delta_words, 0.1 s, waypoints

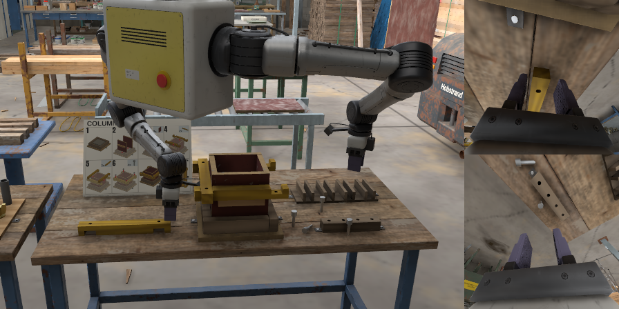R 400 569 1418, 0 100 1, 41 -1 91, 40. L -193 759 1434, -6 100 0, 10 0 -100, 49. Camera 826, 1 36 93, 100 -2 0

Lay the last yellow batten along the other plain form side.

R up 1 L right 2 down 32 ccw 1
